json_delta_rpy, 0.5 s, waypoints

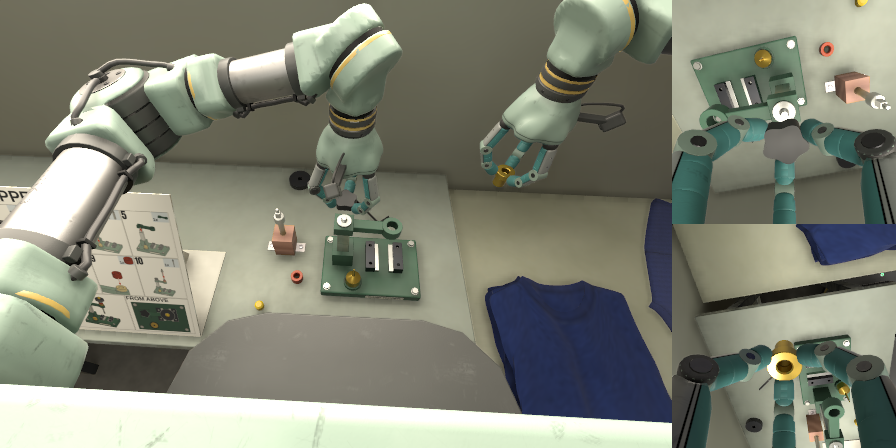R 486 -268 254, 0 0 -100, -77 64 0, 24, tips 0 -20 146, 18 10 146, -17 10 146. L 430 2 229, -3 2 -100, -30 95 3, 31, tips 0 24 146, 21 -11 146, -20 -11 146. Base. Head 3 56. Camera 98 2 647, 55 3 -83, 5 -100 0

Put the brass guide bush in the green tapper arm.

{"right": {"position": {"x": 0.0, "y": 0.1, "z": 0.1}, "grip": 0.06, "thumb": {"thumb_x": 0.0, "thumb_y": 11.7, "thumb_z": -5.6}, "index": {"index_x": -13.7, "index_y": -8.5, "index_z": -7.1}, "middle": {"middle_x": 14.6, "middle_y": -8.0, "middle_z": -7.9}}, "left": {"position": {"x": -3.3, "y": 2.0, "z": -22.8}, "rotation": {"roll": -0.7, "pitch": -1.4, "yaw": 0.0}, "grip": 0.11, "thumb": {"thumb_x": 0.0, "thumb_y": -11.4, "thumb_z": -4.8}, "index": {"index_x": -8.2, "index_y": 7.9, "index_z": -4.1}, "middle": {"middle_x": 9.3, "middle_y": 8.1, "middle_z": -4.2}}}
